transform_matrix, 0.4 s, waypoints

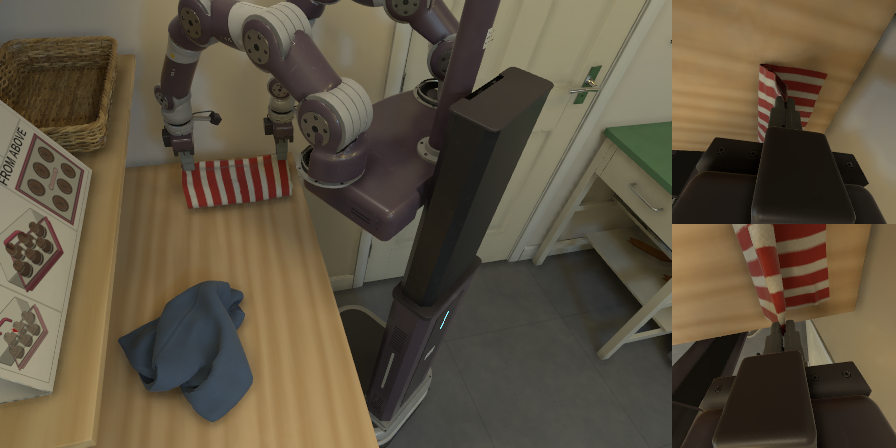R 394 16 972, 4 -2 -100, 84 -55 4, 8. L 525 232 970, 6 -4 -100, 84 -54 8, 3. Base. Camera -371 703 1755, 43 -55 -72, -73 -68 7
right matrix: 0.547 0.836 0.039 0.394 0.837 -0.547 -0.016 0.016 0.008 0.041 -0.999 0.972; gripper: 0.008
left matrix: 0.546 0.835 0.062 0.525 0.838 -0.544 -0.044 0.232 -0.003 0.076 -0.997 0.970; gripper: 0.003
base: 0.000 0.000 0.000

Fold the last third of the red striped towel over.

right matrix: 0.548 0.837 0.005 0.421 0.837 -0.548 0.003 0.001 0.005 0.003 -1.000 0.942; gripper: 0.005
left matrix: 0.546 0.833 0.088 0.552 0.838 -0.543 -0.058 0.217 0.000 0.106 -0.994 0.940; gripper: 0.004
